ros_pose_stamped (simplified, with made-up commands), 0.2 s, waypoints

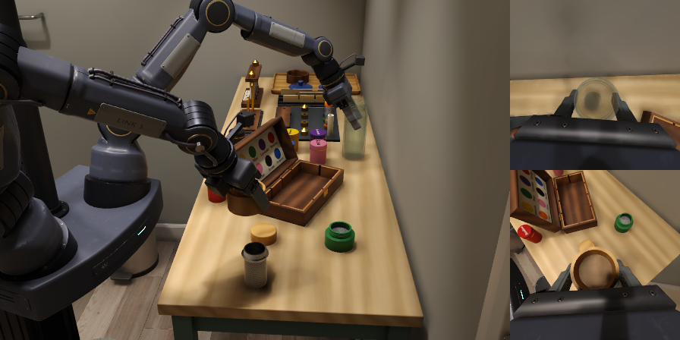R 457 36 156, 17 52 -84, 95 -30 0, 74. L 553 599 115, 52 9 -85, 17 -99 0, 63. Base. Camera 813 -777 672, -34 82 -46, 93 37 -2
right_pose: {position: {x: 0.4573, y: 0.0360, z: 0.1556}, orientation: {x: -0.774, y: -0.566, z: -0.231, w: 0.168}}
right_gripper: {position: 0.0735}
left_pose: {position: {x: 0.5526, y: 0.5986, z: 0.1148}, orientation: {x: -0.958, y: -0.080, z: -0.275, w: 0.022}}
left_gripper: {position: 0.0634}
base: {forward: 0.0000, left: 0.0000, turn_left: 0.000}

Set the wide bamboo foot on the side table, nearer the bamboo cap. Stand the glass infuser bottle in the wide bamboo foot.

right_pose: {position: {x: 0.3872, y: 0.0339, z: 0.0994}, orientation: {x: -0.735, y: -0.614, z: -0.218, w: 0.185}}
right_gripper: {position: 0.0640}
left_pose: {position: {x: 0.5528, y: 0.5984, z: 0.1143}, orientation: {x: -0.957, y: -0.076, z: -0.278, w: 0.021}}
left_gripper: {position: 0.0534}
base: {forward: 0.0000, left: -0.0001, turn_left: 0.000}
